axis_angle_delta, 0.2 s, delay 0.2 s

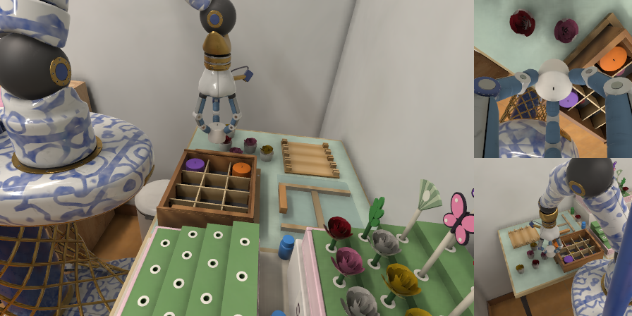R 356 183 918, 2 3 -100, 19 -98 -3, 39, tips 0 -28 146, 25 15 146, -23 13 146. Base. Camera 441 -452 1247, -3 83 -55, 99 9 8

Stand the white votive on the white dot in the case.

position: 1.3 -5.0 0.5; rotation: -0.05 0.01 1.00 31.8; gripper: 2.4; thumb: 0.0 1.2 -0.5; index: -1.6 -1.0 -0.7; middle: 1.6 -0.8 -0.7
base: 0.0 0.0 0.0
